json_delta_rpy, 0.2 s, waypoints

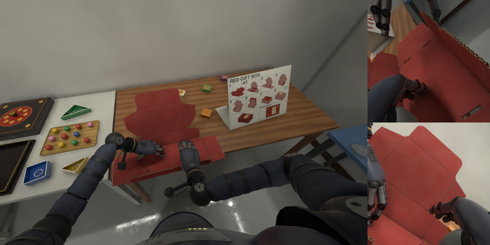R 409 -51 872, 52 4 -85, 85 7 52, 96, tips 17 -8 124, 21 106 124, 4 107 125, -13 107 122, -28 104 102. L 459 107 795, 2 -3 -100, -9 100 -3, 96, tips 16 13 122, 21 -106 124, 4 -107 125, -13 -107 122, -28 -104 102. Base. Head -9 52. Camera 120 -10 1486, 62 -9 -78, -15 -99 0

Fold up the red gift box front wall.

{"right": {"position": {"x": -18.9, "y": -36.7, "z": -9.2}, "rotation": {"roll": -0.3, "pitch": 1.1, "yaw": 0.0}, "thumb": {"thumb_x": -0.8, "thumb_y": -0.1, "thumb_z": -0.2}, "index": {"index_x": 0.0, "index_y": -0.3, "index_z": 0.1}, "middle": {"middle_x": -0.1, "middle_y": 0.0, "middle_z": 0.0}, "ring": {"ring_x": 0.0, "ring_y": -0.1, "ring_z": 0.0}, "little": {"little_x": 0.0, "little_y": -0.1, "little_z": 0.0}}, "left": {"position": {"x": -2.0, "y": -0.4, "z": -13.9}, "rotation": {"roll": 0.8, "pitch": 1.0, "yaw": -0.4}, "thumb": {"thumb_x": -3.0, "thumb_y": -5.0, "thumb_z": 1.0}, "index": {"index_x": 0.1, "index_y": 0.8, "index_z": 0.6}, "middle": {"middle_x": -0.6, "middle_y": -4.4, "middle_z": 0.5}}, "head": {"pan": 0.2, "tilt": 0.0}}
